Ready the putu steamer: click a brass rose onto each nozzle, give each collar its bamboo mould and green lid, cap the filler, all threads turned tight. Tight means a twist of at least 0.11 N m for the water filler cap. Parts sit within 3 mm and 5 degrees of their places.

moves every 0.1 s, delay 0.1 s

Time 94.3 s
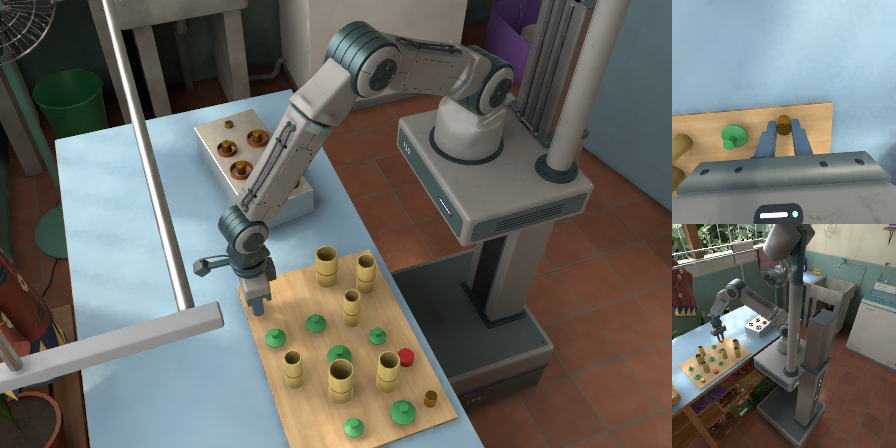C548 R459771435500600500464500593021e511651470

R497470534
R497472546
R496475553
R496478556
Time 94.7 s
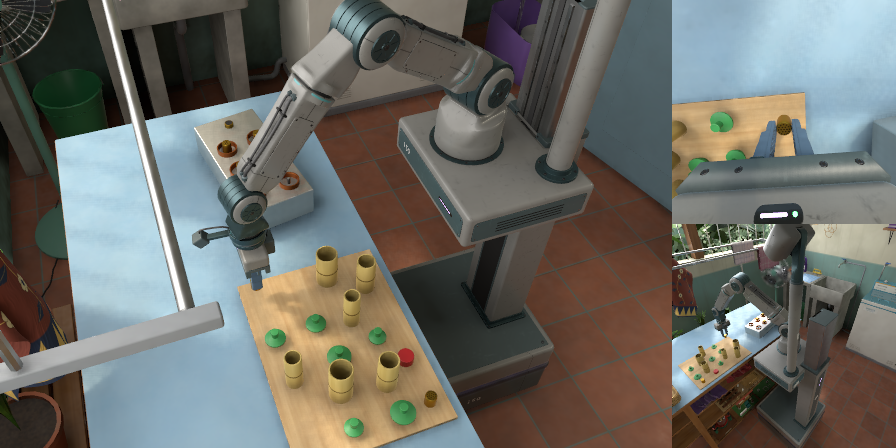C548 R459761447499600500464500593022e512641479

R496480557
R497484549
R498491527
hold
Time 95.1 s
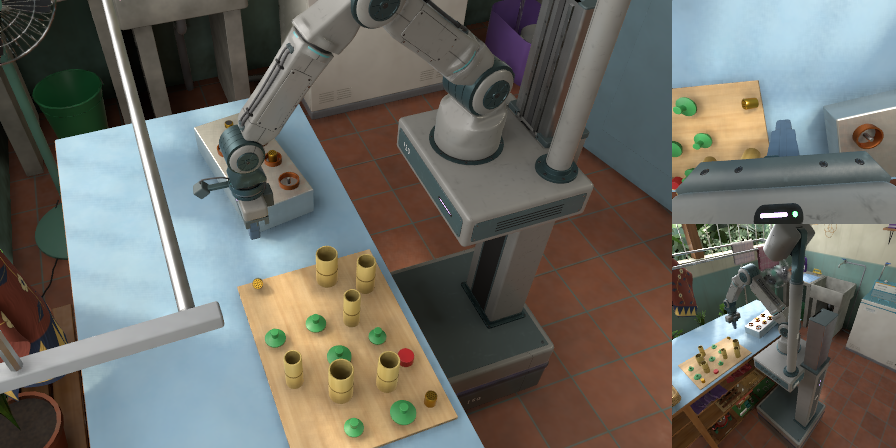C548 R457753469500600500464500593000e513631493

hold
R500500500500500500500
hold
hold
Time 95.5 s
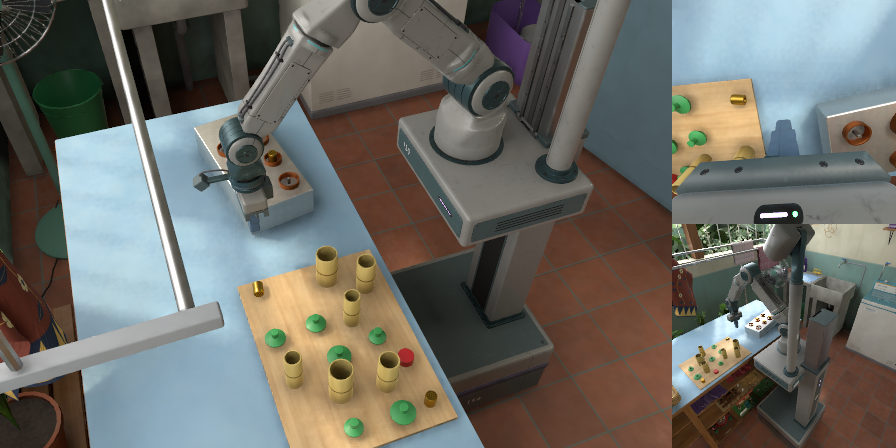C548 R457752471500600500464500593000e513631494

hold
R500500499500500500536
R501501496
R502503490500498499500
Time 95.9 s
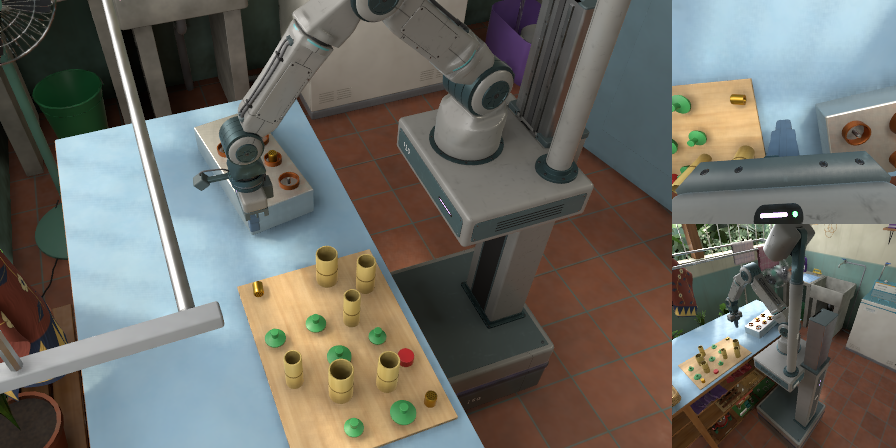C548 R457752471500600500464500593003e513631494

R503506485503487494500
R505508482506475489500
R505511479508468487500
R506511477510466487500
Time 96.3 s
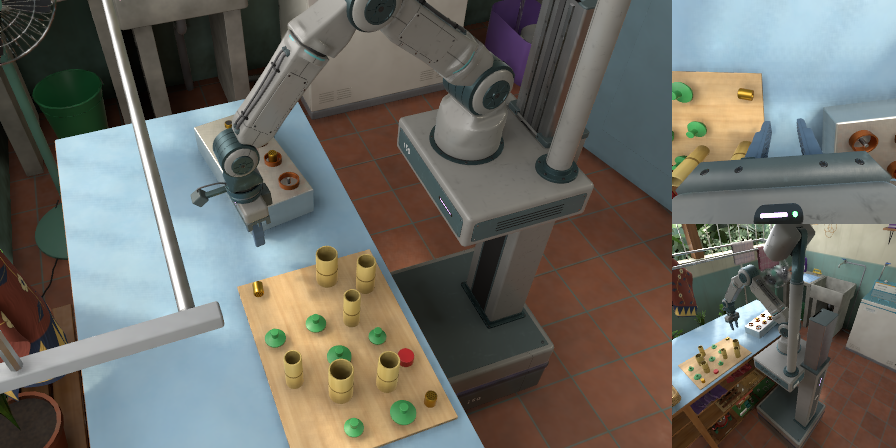C548 R458754466507600505449500586036e510635490

R505511477512466489500
R505512476513467490500
R503512477514467492500
R502512478514467493500
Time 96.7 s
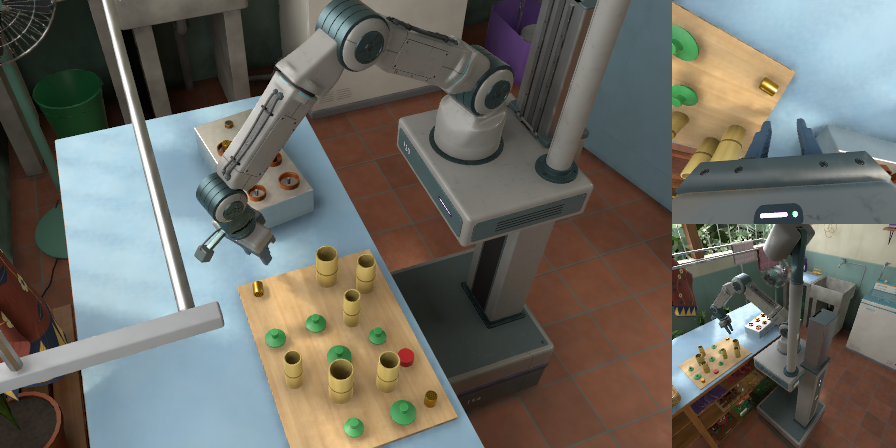C548 R460759456516595527415500552036e506648479

R501511478515467495500
R500511479516467497500
R499510481516467500500
R498508484515469501500
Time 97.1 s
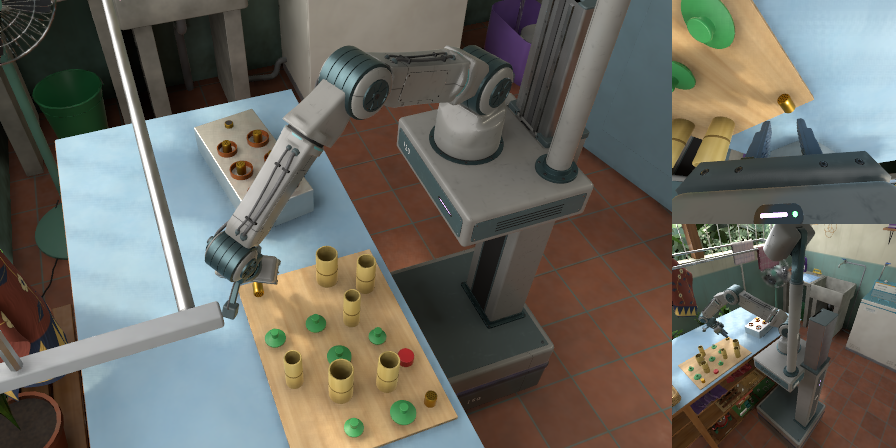C548 R460764447504585552400500508036e509661465

R498507488510480501500
R499506492504492501500
R500504496
hold
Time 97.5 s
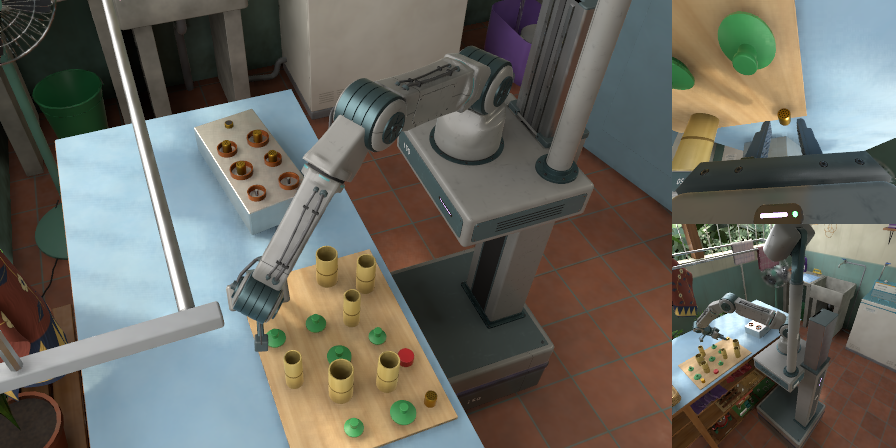C548 R460767441486576563402500478036e514668456

hold
hold
R499504504
R498509508
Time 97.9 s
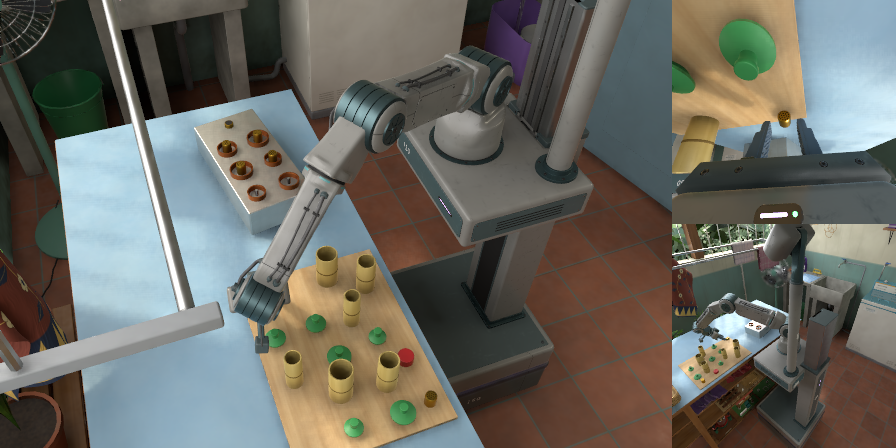C548 R460767441486577563402500478036e514669456

R497512511
R498511510
R499509508
R499507505
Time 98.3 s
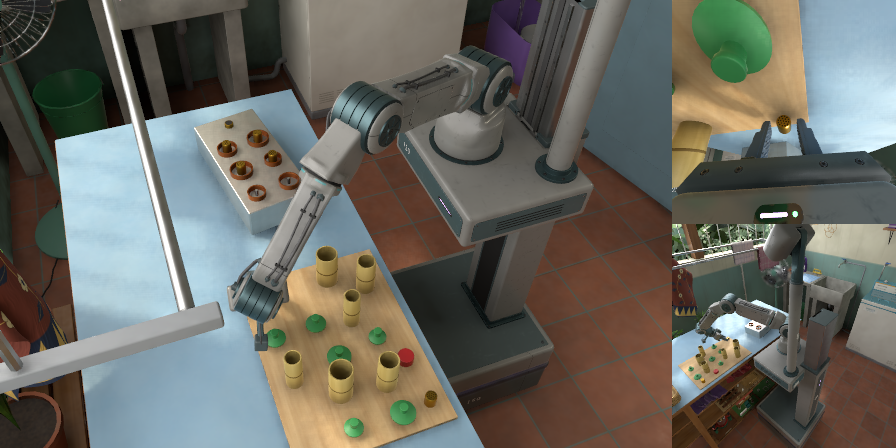C548 R459772445486577563402500479036e513670457

R499504503
hold
hold
R500499500500500500464
